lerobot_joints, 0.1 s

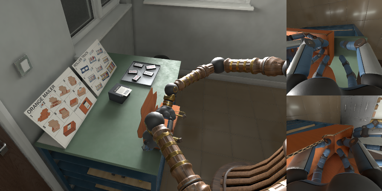R joints 43 65 -92 96 99 -48 1, 706 43 858, 7 79 -61, 74 36 56, 33, tips 0 -28 180, 24 0 178, 1 25 179, -31 -3 181. L joints 44 82 -90 98 93 -79 3, 702 129 906, -3 -28 -96, -65 74 -20, 60, tips 0 39 179, 41 2 180, -2 -41 180, -40 -1 179. Torso joints 257. Base. Camera 617 713 1783, 19 -72 -67, -97 -25 -2
{"right_j1.pos": 43.3, "right_j2.pos": 65.3, "right_j3.pos": -92.2, "right_j4.pos": 96.5, "right_j5.pos": 98.5, "right_j6.pos": -47.9, "right_j7.pos": 0.7, "right_grip.pos": 17, "right_thumb_x.pos": 0.0, "right_thumb_y.pos": -27.7, "right_thumb_z.pos": 179.9, "right_index_x.pos": 23.9, "right_index_y.pos": 0.4, "right_index_z.pos": 178.4, "right_middle_x.pos": 0.5, "right_middle_y.pos": 25.3, "right_middle_z.pos": 178.7, "right_ring_x.pos": -30.7, "right_ring_y.pos": -3.4, "right_ring_z.pos": 180.6, "left_j1.pos": 43.9, "left_j2.pos": 82.4, "left_j3.pos": -89.6, "left_j4.pos": 98.1, "left_j5.pos": 93.2, "left_j6.pos": -79.1, "left_j7.pos": 3.1, "left_grip.pos": 31, "left_thumb_x.pos": 0.0, "left_thumb_y.pos": 39.0, "left_thumb_z.pos": 179.2, "left_index_x.pos": 40.7, "left_index_y.pos": 1.7, "left_index_z.pos": 180.1, "left_middle_x.pos": -2.2, "left_middle_y.pos": -40.8, "left_middle_z.pos": 180.0, "left_ring_x.pos": -39.5, "left_ring_y.pos": -0.5, "left_ring_z.pos": 178.6, "t1.pos": 257.2, "forward.pos": 0.0, "left.pos": 0.0, "turn_left.pos": 0.0}

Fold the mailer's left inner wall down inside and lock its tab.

{"right_j1.pos": 41.7, "right_j2.pos": 71.3, "right_j3.pos": -93.9, "right_j4.pos": 97.4, "right_j5.pos": 95.6, "right_j6.pos": -51.2, "right_j7.pos": 7.4, "right_grip.pos": 24, "right_thumb_x.pos": 0.0, "right_thumb_y.pos": -32.7, "right_thumb_z.pos": 179.3, "right_index_x.pos": 33.0, "right_index_y.pos": 0.3, "right_index_z.pos": 179.5, "right_middle_x.pos": -0.4, "right_middle_y.pos": 33.2, "right_middle_z.pos": 178.9, "right_ring_x.pos": -40.6, "right_ring_y.pos": -1.6, "right_ring_z.pos": 178.7, "left_j1.pos": 47.7, "left_j2.pos": 81.3, "left_j3.pos": -87.4, "left_j4.pos": 99.5, "left_j5.pos": 95.0, "left_j6.pos": -78.0, "left_j7.pos": 0.1, "left_grip.pos": 24, "left_thumb_x.pos": 0.0, "left_thumb_y.pos": 33.6, "left_thumb_z.pos": 179.2, "left_index_x.pos": 34.2, "left_index_y.pos": 0.1, "left_index_z.pos": 179.3, "left_middle_x.pos": -0.2, "left_middle_y.pos": -33.3, "left_middle_z.pos": 178.9, "left_ring_x.pos": -35.5, "left_ring_y.pos": 0.5, "left_ring_z.pos": 179.1, "t1.pos": 258.3, "forward.pos": 0.3, "left.pos": -0.2, "turn_left.pos": 0.0}
